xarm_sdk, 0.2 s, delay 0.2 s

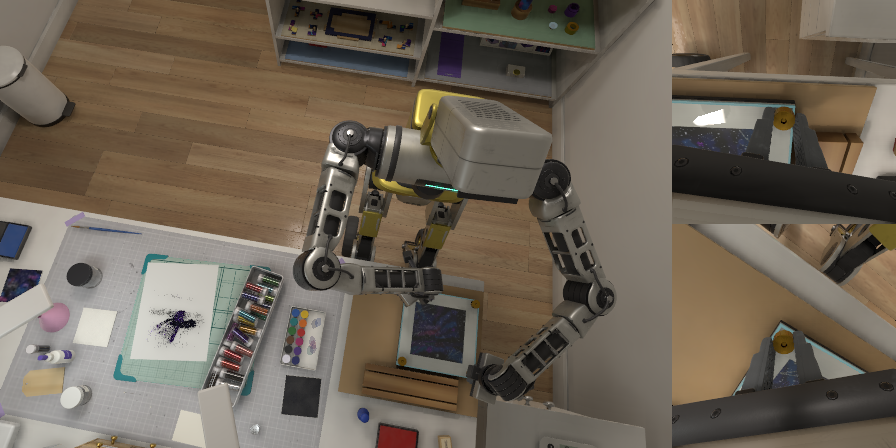R 303 23 45, -1 -1 -100, -72 70 0, 22. L 496 220 45, 0 1 -100, 99 -17 0, 23. Base. Camera 485 -182 1145, -30 -4 -95, -19 98 1
right.set_servo_cartesian([303.2, 22.6, 45.1, -180.0, -0.5, -134.1])
right.set_gripper_position(172)
left.set_servo_cartesian([495.6, 219.9, 45.4, -180.0, -0.4, 80.1])
left.set_gripper_position(176)
base.move(0.0, 0.0, 0.0)

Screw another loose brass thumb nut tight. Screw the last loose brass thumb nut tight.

right.set_servo_cartesian([303.1, 23.5, 46.1, -179.9, -0.2, -188.0])
right.set_gripper_position(2)
left.set_servo_cartesian([494.9, 218.2, 46.3, -179.9, -0.5, 26.3])
left.set_gripper_position(0)
